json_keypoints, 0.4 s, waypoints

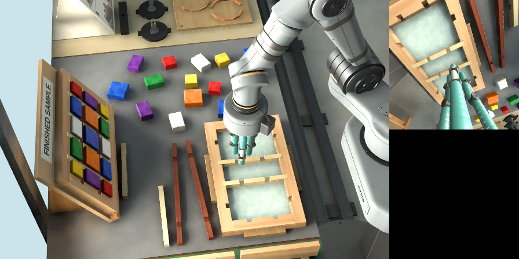R 394 -88 62, 1 -1 -100, 95 32 1, 24. Base. Camera 589 786 1351, -5 -60 -80, -99 12 -2
{"arm": {"points": [392.8, -87.1, 182.2, 372.9, -95.3, 62.0, 415.0, -81.3, 62.3]}, "base": [0.0, 0.0, 0.000]}

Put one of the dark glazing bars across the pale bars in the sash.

{"arm": {"points": [437.0, -68.2, 186.9, 415.4, -65.1, 66.9, 458.7, -74.0, 67.0]}}
